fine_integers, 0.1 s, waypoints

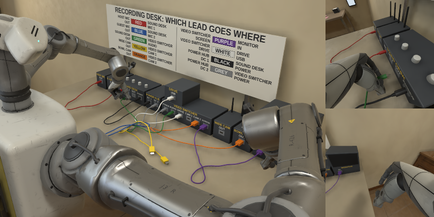R 500 -443 1092, 27 33 -91, 76 -64 0, 10, tips 17 32 122, 18 69 124, 7 47 80, -11 43 71. L 765 464 895, 35 -23 -91, 4 -96 26, 0, tips 18 -40 121, 19 -62 123, 7 -49 68, -11 -46 61. Base. Camera -210 -691 1609, 66 60 -45, 68 -73 0
50021,-44343,109205,-26273,-12214,-5825,997,1663,3206,12220,1845,6905,12380,715,4741,7969,-1071,4338,7124,76526,46373,89512,28430,1252,4987,0,1799,-3997,12143,1890,-6242,12290,691,-4853,6772,-1081,-4614,6055,0,0,0

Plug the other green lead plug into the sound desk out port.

49999,-44342,109220,-26346,-12066,-5779,1053,1710,3195,12222,1843,6904,12381,714,4748,7980,-1069,4332,7161,77175,46281,89304,28434,1207,5068,0,1980,-5914,11349,2293,-4353,11278,694,-4777,6836,-1077,-4539,6098,-9,-74,-2
